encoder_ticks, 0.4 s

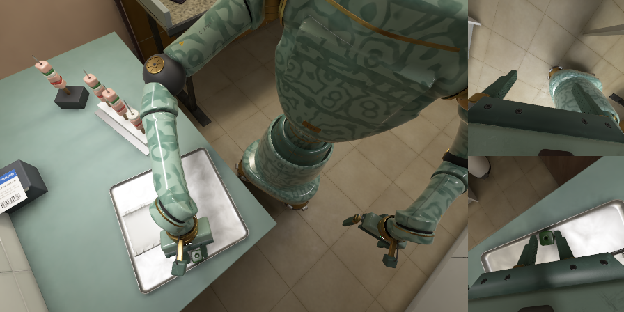R joints 83 24 -88 69 95 -63 -168, 646 -86 781, 27 33 -90, 78 -63 0, 35. L joints -9 33 -4 124 71 -120 62, 305 323 673, 0 0 -100, 0 -100 0, 110. Torso joints 248. Base. Camera 606 -28 1413, -37 -19 -91, -54 84 5
2991,2317,1051,2835,3128,1332,133,35,1951,2429,2006,3461,2854,681,2753,110,248,0,0,2048

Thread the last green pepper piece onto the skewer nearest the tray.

2981,2313,1052,2824,3120,1343,124,35,1951,2429,2006,3461,2854,681,2752,110,248,0,0,2048
